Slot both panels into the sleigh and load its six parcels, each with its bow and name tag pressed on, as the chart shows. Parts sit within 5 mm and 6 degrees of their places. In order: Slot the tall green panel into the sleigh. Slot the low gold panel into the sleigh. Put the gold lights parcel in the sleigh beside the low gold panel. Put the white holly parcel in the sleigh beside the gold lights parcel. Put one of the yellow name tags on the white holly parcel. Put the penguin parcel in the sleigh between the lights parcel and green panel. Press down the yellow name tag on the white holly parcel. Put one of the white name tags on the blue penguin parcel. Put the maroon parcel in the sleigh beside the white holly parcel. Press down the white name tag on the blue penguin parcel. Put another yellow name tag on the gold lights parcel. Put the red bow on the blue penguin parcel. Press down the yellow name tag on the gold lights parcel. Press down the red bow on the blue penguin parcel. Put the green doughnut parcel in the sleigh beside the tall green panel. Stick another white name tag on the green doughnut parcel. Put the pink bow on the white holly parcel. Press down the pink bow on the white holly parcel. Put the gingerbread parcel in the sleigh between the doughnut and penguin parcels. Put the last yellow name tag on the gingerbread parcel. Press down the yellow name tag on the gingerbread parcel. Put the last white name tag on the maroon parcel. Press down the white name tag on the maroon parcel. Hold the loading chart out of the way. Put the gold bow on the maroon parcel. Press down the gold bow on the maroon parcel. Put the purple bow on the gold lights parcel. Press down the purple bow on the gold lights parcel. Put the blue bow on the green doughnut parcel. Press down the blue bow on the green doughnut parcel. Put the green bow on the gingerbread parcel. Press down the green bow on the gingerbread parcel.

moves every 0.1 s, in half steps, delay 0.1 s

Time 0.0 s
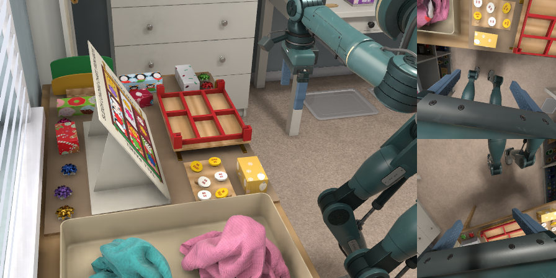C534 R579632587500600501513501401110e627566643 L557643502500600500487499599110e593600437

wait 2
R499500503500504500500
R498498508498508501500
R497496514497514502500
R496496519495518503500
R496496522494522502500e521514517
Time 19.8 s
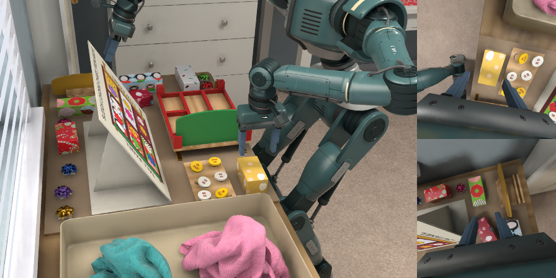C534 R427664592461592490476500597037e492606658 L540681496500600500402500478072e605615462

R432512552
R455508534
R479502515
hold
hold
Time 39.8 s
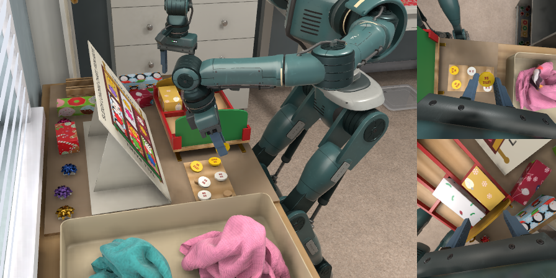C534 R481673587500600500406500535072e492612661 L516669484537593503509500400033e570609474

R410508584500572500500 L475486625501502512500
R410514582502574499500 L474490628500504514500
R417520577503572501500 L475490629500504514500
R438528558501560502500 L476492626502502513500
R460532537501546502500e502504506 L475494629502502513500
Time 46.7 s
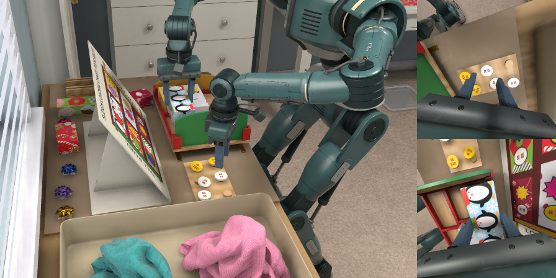C534 R488673541500600500404500473055e496613616 L518689494500600500472500404045e585616466

hold
hold
hold
L500500500
R501510497 L500508500
R504530495 L500522500
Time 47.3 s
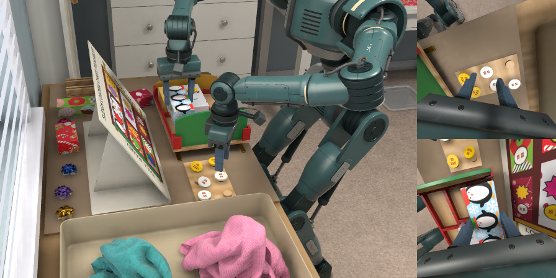C534 R487673541500600500404500473055e496613616 L518690494499600500472500404045e585617466

R505542494 L497532499
R504540495 L497530499
R502534496 L500526500
R502528499 L502520499e497502502
R500522500 L502516499
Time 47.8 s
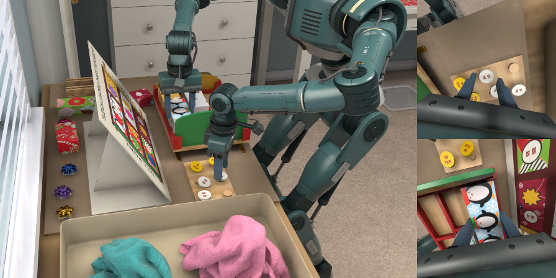C534 R488683540500600500404500473055e497618614 L517698494500600500472500404045e583620467

R500516500 L500514500
R500510500 L498510501
R498504501 L498504501
R501504502500500500510 L500500500500500500484
R501502502500500500506
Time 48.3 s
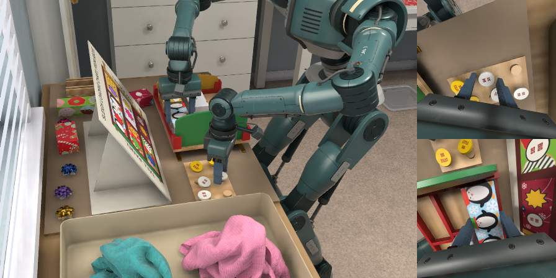C534 R488687540500600500404500473057e497620614 L517700494500600500472500404044e583620467

L500500500
hold
hold
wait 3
R500472500500494500500 L500470500500492500500
R497448502500486500511 L500436500500482500500
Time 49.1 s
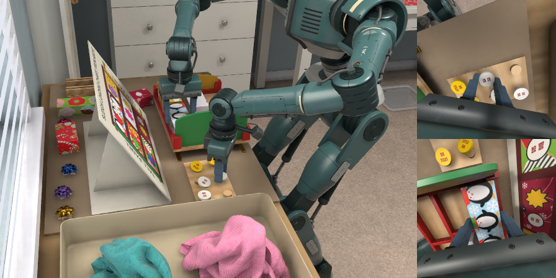C534 R488686540500600500404501472061e497620614 L517700494500600500473500404033e583620467

R482454520501468502500 L500406500500468500500
R466472543500448500500 L498390504501454497500
R446484566500428500500 L486390522501444497500e489452505
R432494584500414500500 L474404547499440498500
R423498592500410500500 L458428573497438499500
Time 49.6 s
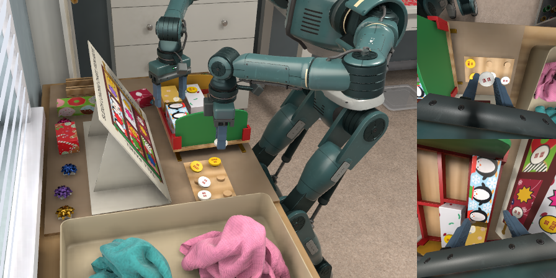C534 R479677551500600500428500431072e494615623 L515672497500600500513500401033e584610467

R421498594500408500500 L446450594500436500500
R421502594500408500500 L439470605500438500500
R424508594501408502500 L438484607500440500500
R429514588501408502500 L436494608499442503500e418488574
R437518578501412502500 L439506608499440503500e424494580
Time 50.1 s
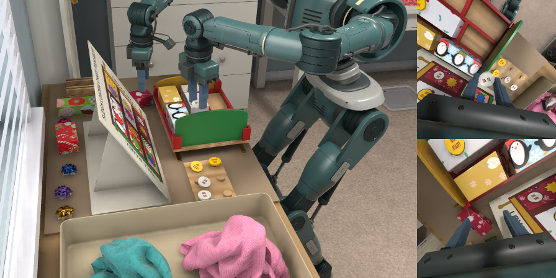C534 R457678577500600500507500400072e491615643 L499662524501600500566500425033e563604480

R454524554500428500500 L445526599501436502500e430506582
R473528531502448499500 L451546587501434502500e443520576
R489518512503472501500 L467556554498446501500
L485554525500462500500
L496534508501480502500
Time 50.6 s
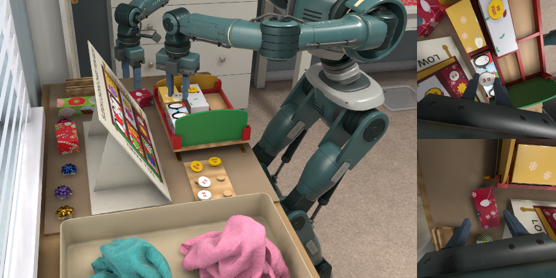C534 R448683588500600500554500416072e491618648 L486672546500600499596499471033e545607500

hold
R500500500
hold
R500504500 L499502498
R499528498 L499514498
R499554498 L502526499
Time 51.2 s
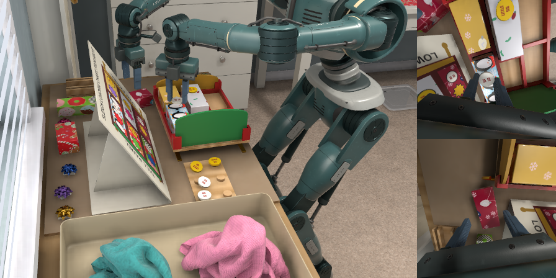C534 R448683587500600500553500415072e491618648 L486675546500600500597500476033e545609501

R501558497 L502528499
R500548500498500501500 L500524500
R500536500 L500518500
R498526501 L500512500
R500514500 L500506500
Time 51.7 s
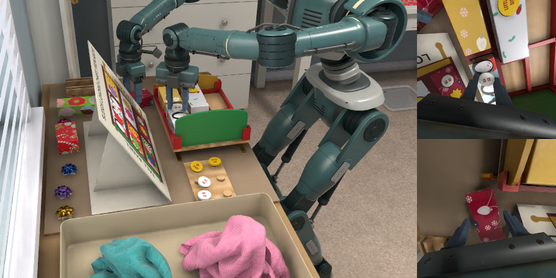C534 R448697587500600500553500415072e491625646 L486681546500600500597500476033e544612501

R502508499500500500473 L500504500500500500510
L500502500500500500508
hold
hold
hold
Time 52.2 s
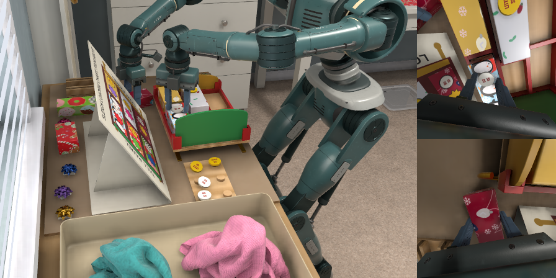C534 R448699587500600500553500415056e492626646 L486682546500600500597500476040e544613501

hold
L499500498
L500490500
L500480500500500500477
L500484500
hold
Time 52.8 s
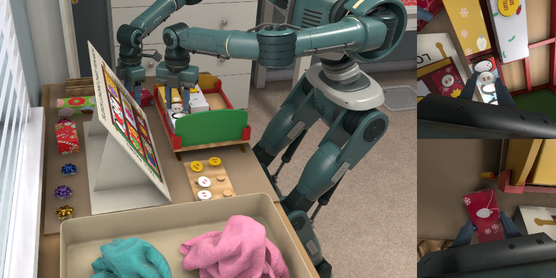C534 R448699587500600500553500415055e492626646 L486680546500600500597500476035e544612501

L501500502
hold
L501508502
L500516500
L500514500
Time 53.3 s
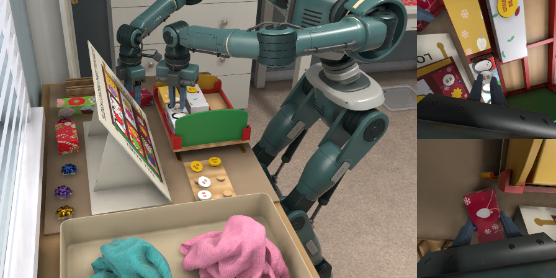C534 R448699587500600500553500415055e492626646 L486680546500600500597500476018e544612501

L500510500
hold
hold
R497470499 L500480500500508500500
R497434499 L501446497500518500527
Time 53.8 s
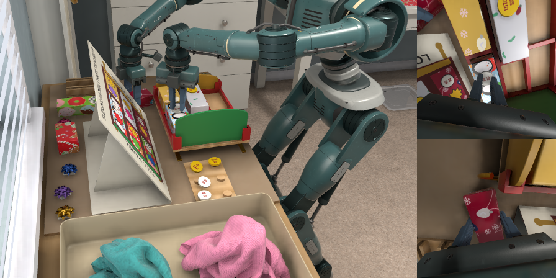C534 R448698587500600500553500415055e492626646 L486681546500600500597500475018e544612501

R500400500 L509420492500528500500
R500382500 L523414484500540500500
R497380499 L553434464500550500500
R492396496502504499500 L582464443502556499500
R465428485500518500500 L597486430502556499500
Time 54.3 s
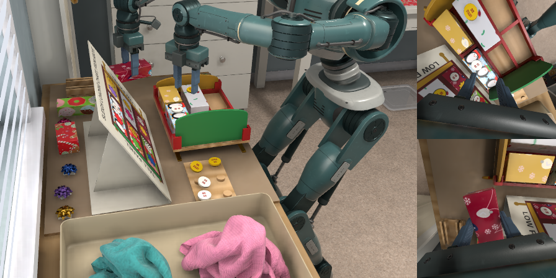C534 R447669587500600500553500415055e491614649 L495662540499600500581500441044e550603494

R440458473500532500500 L601498425499554498500
R453482471500542500500 L599506422499556498500
R490496468501548502500 L591508420501556497500
R541500472501556502500 L557508431501552497500
R584500474500564500500e499488547 L519508440501548497500
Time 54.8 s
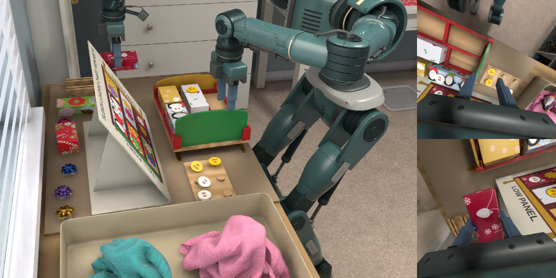C534 R441661579500600500519500402055e491609634 L521662520499600500540500408044e575604471

R612500479499564498500 L484526455499546498500
R624500479499560498500 L460548470500546500500
R628500482499558498500 L459580482500550500500e475528510
R631500485498558497500 L473608489500552500500
R630500490499556496500 L487600495500544500500
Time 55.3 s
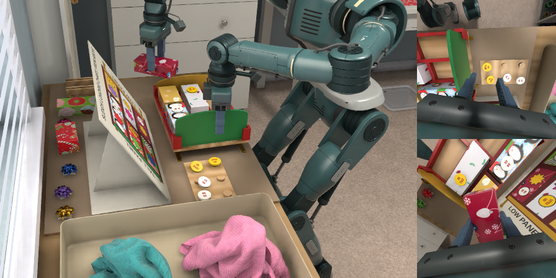C534 R472661574499600500461499408055e491606647 L515676511500600500494500400044e578609470

R630498495501558497500 L496578498500534500500
R632498504501558497500e502484503 L500544500499518503500
R625502515501556497500e502484503 L500516500499506503500
R604526523501558497500
R575554524501558497500
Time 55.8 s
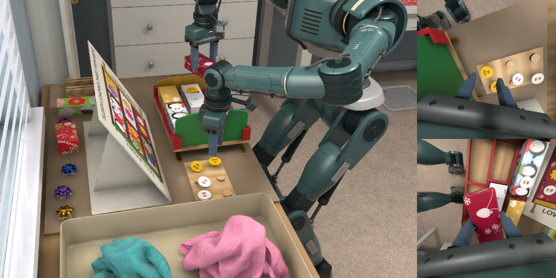C534 R507662576499600500418499442055e491603649 L514690510499600500473500404044e575617471

R543566516501548497500
R520562508500536500500
R507540503500520500500
R502514499
R500502500500502500500
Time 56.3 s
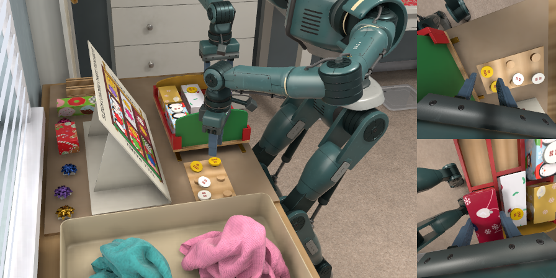C534 R515676579500600500404500473055e491610649 L514690510499600501473501404044e575617471

hold
R500500500
R496516501500498500500 L502514499
R492534503501496502500 L501530497
R492542503 L502542496498498497500
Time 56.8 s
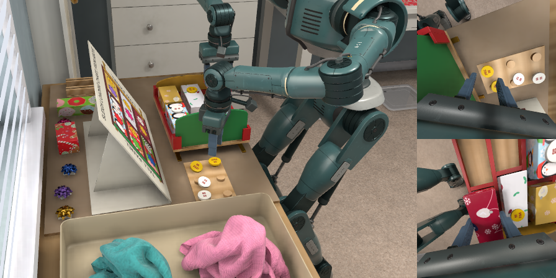C534 R515678579500600500404500472055e491611649 L513690510498600502472501404044e575617471

R494540499 L504552495494498495500
R493532497 L506560491
R494528499 L506566488
R496522498 L510570486
R495500496 L495506496502500499500
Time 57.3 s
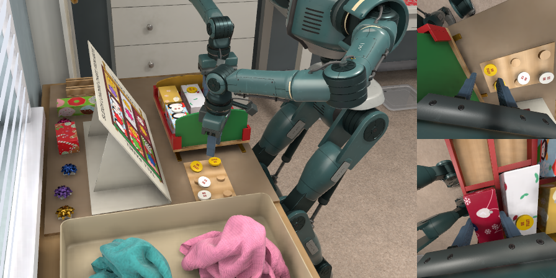C534 R514688580499600501404499472055e491616649 L512691512494599508471506404044e577619470

hold
L496504501
hold
hold
hold
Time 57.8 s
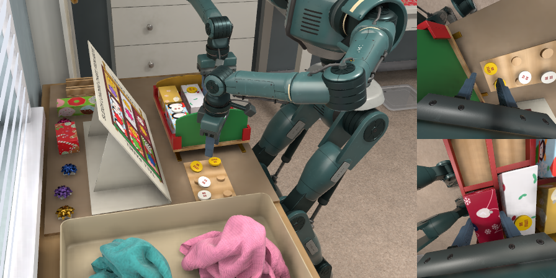C534 R513687579499600501404499472055e491616649 L511691512495599510471508405044e577619470

R500506500 L508488494495498511500
R500512500 L513474491497496524500
R502512499 L510478490502492538500
R502508499 L507496493504490544500
R500506500502500499500 L504512495503492539500
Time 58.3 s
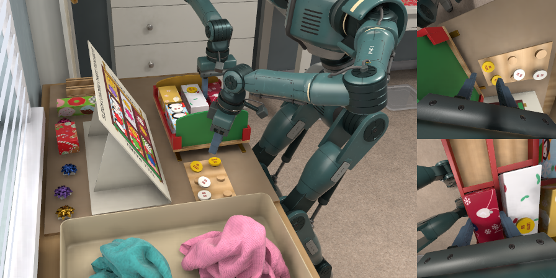C534 R513689579499600501404499472055e491617649 L513688510474596509474502403044e587618466

R500504500502500499510 L499518498502494528500
R500502500500500500506 L497512499500498514500
hold
hold
hold
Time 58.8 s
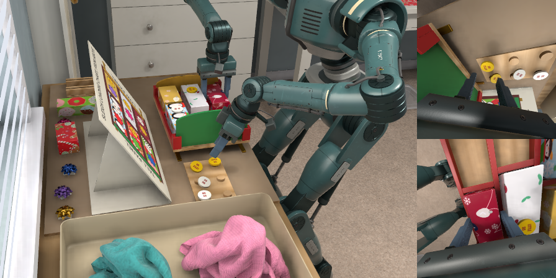C534 R513690579499600501404500472061e491618648 L513690510457590508477498403044e596622463

hold
L500520500
L500538500503500501500
L500540500
L500530500e491506504
L500522500
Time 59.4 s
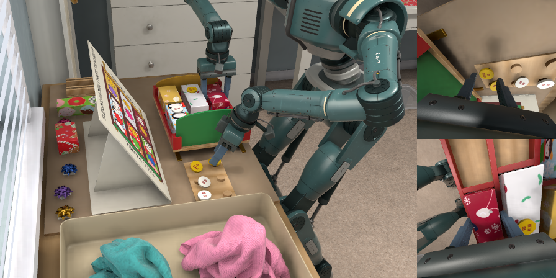C534 R513690579499600501404500472061e491618648 L513697509457590509477499403044e596624464

L500516500
L503512501
L500506500500500500485
hold
hold
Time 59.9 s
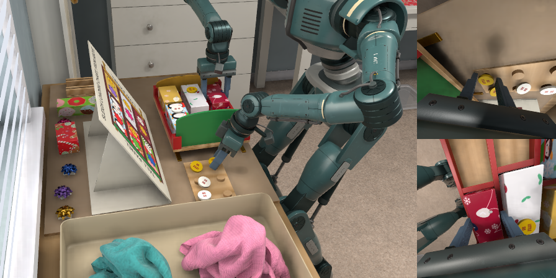C534 R513690579499600501404500472061e491618648 L513701510457590509477499403035e595625464

hold
R500496500 L500494500
R500474500500502500500 L500470500500500500496
R500448500500506500500 L500440500
R499426503500514500500 L500408500
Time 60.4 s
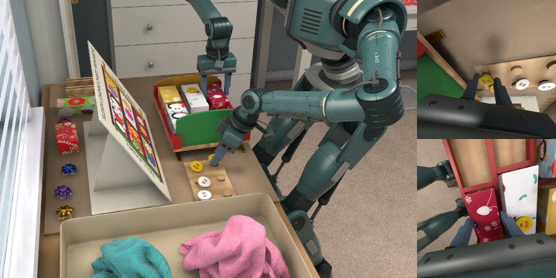C534 R513686579499600501404500473061e491616648 L513696509456590509477499403033e595624464

R498418508500522500500 L500388500
R497434527500528500500 L496382505499498498500e502450496
R492466552500532500500 L490390514498492497500
R490498580499534498500 L477410540498476494500
R486522600501534497500 L463436567499460488500
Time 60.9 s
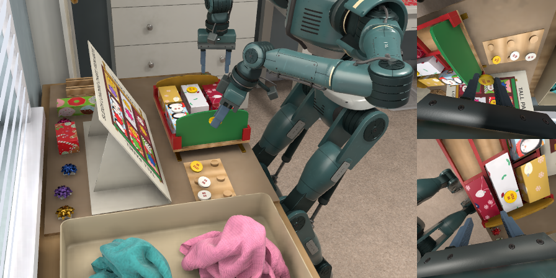C534 R512670588499600500400499497061e492608657 L512666512457590506482499402033e597613463

R485538605502534499500e539514609 L451460587499450484500
R487546604500534500500e551516608 L445478599500444483500e352466585
R490552597500532500500 L445492604501440484500e364472602
R490554587500530500500 L448500607504440485500
R492552562500526500500 L447508610506438484500
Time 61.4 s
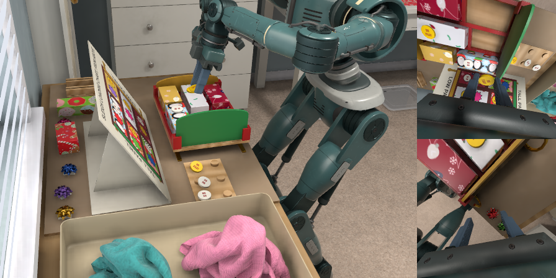C534 R508682616500600500404500529061e503613687 L498658537473596489533499406033e562604481

R495544535500518500500 L447512610509438484500
R499526516 L447520610513436486500
R499506503500502500500 L449528606514434488500
L452542603516430489500
L456556591519430492500
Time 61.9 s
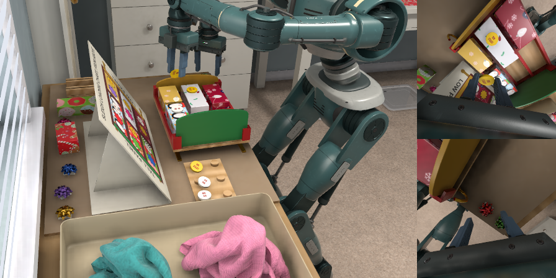C534 R507690623500600500408500540061e510616696 L483664567496599490582498443033e538608515

R500500500 L470560562515442494500
L484554530510458498500
L492532510506478501500
L497512502
L500502500501500502500
